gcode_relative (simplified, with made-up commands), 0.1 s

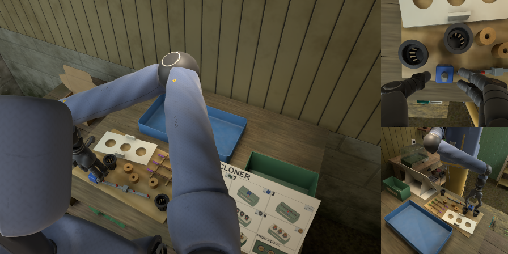R 548 303 62, 8 -3 -100, -30 -96 1, 61, tips 0 -42 176, 15 41 178, -15 41 178. Base. Camera -39 -230 1068, 67 13 -74, 18 -98 -1

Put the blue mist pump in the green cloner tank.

G91 G1 X-0.1 Y0.1 Z-4.5 A0.0 B0.0 C0.0 S61.2
